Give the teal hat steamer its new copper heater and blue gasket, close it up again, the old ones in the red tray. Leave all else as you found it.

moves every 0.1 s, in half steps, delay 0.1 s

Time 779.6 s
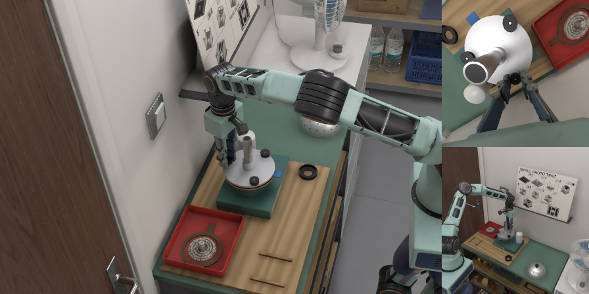C544 R481796545500600501434501425024e534693481

hold
hold
R500500500499500502512
hold
hold
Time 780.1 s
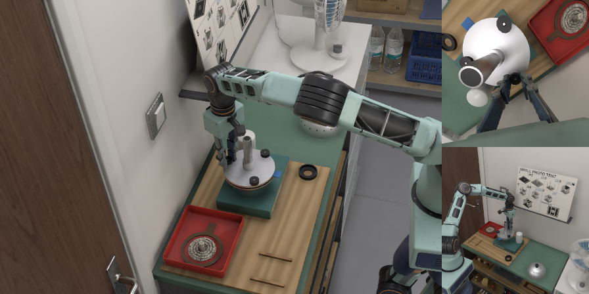C544 R481796545500600501431501428024e534694481

hold
R500500500500492500500
R500498500500452500500
R500498500500408500500
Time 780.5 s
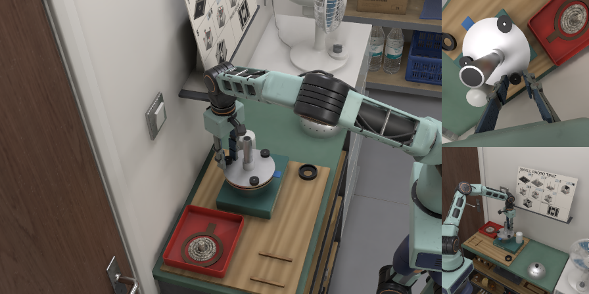C544 R481796545499600501432500427036e534694481

R500498500503390500500
R500498500503388500500
R500500500503386500500
R500500500500386500500
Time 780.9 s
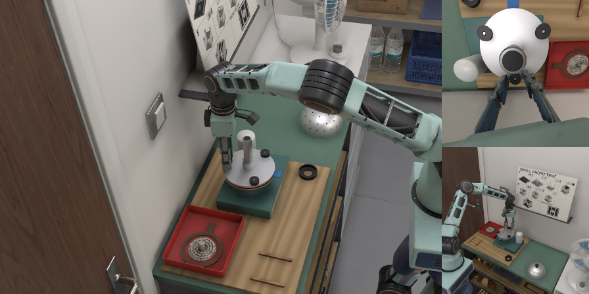C544 R481796544500600501502501400036e537689486

R500500500500386500500
R500498500503386500500
R500500500503386500500
R500500500501388498500
